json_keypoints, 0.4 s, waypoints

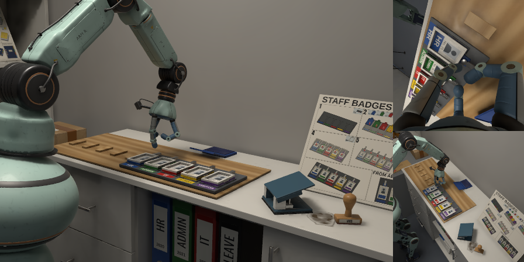R 428 -31 71, -35 0 -94, 94 0 -35, 10, tips 0 0 147, 16 10 108, -16 10 108. Base. Camera -708 -1054 477, 78 58 -23, 60 -80 2
{"arm": {"points": [469.4, -31.0, 183.5, 413.8, -31.0, 76.2, 441.8, -30.8, 65.8], "thumb": [0.0, 0.4, 147.2], "index": [16.4, 9.9, 107.9], "middle": [-16.4, 9.8, 108.2]}, "base": [0.0, 0.0, 0.000]}

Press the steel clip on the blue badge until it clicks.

{"arm": {"points": [430.3, -58.2, 251.8, 390.4, -57.9, 137.7, 419.7, -57.7, 131.4], "thumb": [0.0, 0.3, 146.5], "index": [16.0, 9.4, 108.0], "middle": [-16.6, 10.0, 108.3]}, "base": [-0.4, 0.6, 0.000]}
